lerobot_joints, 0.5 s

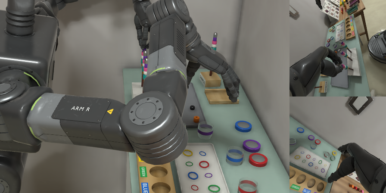R joints 110 35 -72 114 -107 101 -106, 471 -98 1054, 0 0 -100, 100 0 0, 96, tips 15 -12 123, 21 106 124, 4 106 125, -13 107 122, -28 104 102. L joints 134 94 -110 106 121 -83 -51, 366 407 963, 1 0 -100, -41 91 -1, 8, tips 17 -34 124, 24 -55 126, 6 -58 126, -10 -41 57, -22 -42 51. Torso joints 207. Base. Camera 235 -1071 1584, 8 87 -48, 100 -7 4
{"right_j1.pos": 110.2, "right_j2.pos": 35.1, "right_j3.pos": -71.8, "right_j4.pos": 114.1, "right_j5.pos": -106.6, "right_j6.pos": 101.2, "right_j7.pos": -105.8, "right_grip.pos": 100, "right_thumb_x.pos": 14.9, "right_thumb_y.pos": -12.0, "right_thumb_z.pos": 123.1, "right_index_x.pos": 21.1, "right_index_y.pos": 105.6, "right_index_z.pos": 124.2, "right_middle_x.pos": 3.9, "right_middle_y.pos": 106.3, "right_middle_z.pos": 125.3, "right_ring_x.pos": -12.6, "right_ring_y.pos": 106.7, "right_ring_z.pos": 121.6, "right_little_x.pos": -28.2, "right_little_y.pos": 104.4, "right_little_z.pos": 102.2, "left_j1.pos": 133.9, "left_j2.pos": 94.2, "left_j3.pos": -110.0, "left_j4.pos": 106.0, "left_j5.pos": 121.3, "left_j6.pos": -82.7, "left_j7.pos": -50.9, "left_grip.pos": 8, "left_thumb_x.pos": 17.3, "left_thumb_y.pos": -33.9, "left_thumb_z.pos": 124.2, "left_index_x.pos": 24.1, "left_index_y.pos": -55.0, "left_index_z.pos": 125.6, "left_middle_x.pos": 5.9, "left_middle_y.pos": -58.0, "left_middle_z.pos": 125.5, "left_ring_x.pos": -9.8, "left_ring_y.pos": -41.2, "left_ring_z.pos": 56.5, "left_little_x.pos": -21.9, "left_little_y.pos": -41.6, "left_little_z.pos": 51.1, "t1.pos": 206.5, "forward.pos": 0.0, "left.pos": 0.0, "turn_left.pos": 0.0}

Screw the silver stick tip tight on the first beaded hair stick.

{"right_j1.pos": 110.0, "right_j2.pos": 35.2, "right_j3.pos": -71.9, "right_j4.pos": 114.1, "right_j5.pos": -106.8, "right_j6.pos": 101.0, "right_j7.pos": -105.8, "right_grip.pos": 100, "right_thumb_x.pos": 14.9, "right_thumb_y.pos": -12.0, "right_thumb_z.pos": 123.1, "right_index_x.pos": 21.1, "right_index_y.pos": 105.6, "right_index_z.pos": 124.3, "right_middle_x.pos": 3.9, "right_middle_y.pos": 106.3, "right_middle_z.pos": 125.3, "right_ring_x.pos": -12.6, "right_ring_y.pos": 106.7, "right_ring_z.pos": 121.6, "right_little_x.pos": -28.2, "right_little_y.pos": 104.3, "right_little_z.pos": 102.2, "left_j1.pos": 137.5, "left_j2.pos": 103.3, "left_j3.pos": -107.4, "left_j4.pos": 127.0, "left_j5.pos": 87.5, "left_j6.pos": -76.8, "left_j7.pos": 13.3, "left_grip.pos": 20, "left_thumb_x.pos": 16.7, "left_thumb_y.pos": -30.0, "left_thumb_z.pos": 124.2, "left_index_x.pos": 24.1, "left_index_y.pos": -63.1, "left_index_z.pos": 125.4, "left_middle_x.pos": 5.9, "left_middle_y.pos": -64.1, "left_middle_z.pos": 125.5, "left_ring_x.pos": -9.9, "left_ring_y.pos": -40.6, "left_ring_z.pos": 62.2, "left_little_x.pos": -21.3, "left_little_y.pos": -38.8, "left_little_z.pos": 55.4, "t1.pos": 207.8, "forward.pos": -0.1, "left.pos": 0.0, "turn_left.pos": 0.0}
